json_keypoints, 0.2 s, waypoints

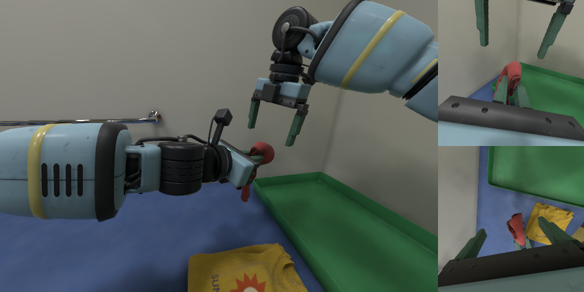R 637 -195 285, 15 10 -98, -86 -47 -18, 110. L 610 -150 227, 58 -79 -21, -81 -53 -23, 14. Base. Head -8 18. Camera 266 -13 374, 94 -13 -31, -14 -99 0
{"right": {"points": [618.8, -206.4, 402.8, 693.0, -164.0, 296.4, 580.8, -225.5, 273.1]}, "left": {"points": [541.0, -54.8, 252.1, 596.1, -158.8, 222.9, 624.2, -140.4, 230.7]}, "base": [0.0, 0.0, 0.000], "head": [-0.140, 0.315]}

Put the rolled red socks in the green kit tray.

{"right": {"points": [618.8, -206.3, 402.7, 692.9, -163.9, 296.3, 580.8, -225.5, 273.0]}, "left": {"points": [539.0, -55.0, 251.8, 597.5, -156.4, 221.7, 619.8, -142.4, 230.8]}, "base": [0.0, -0.1, 0.000]}
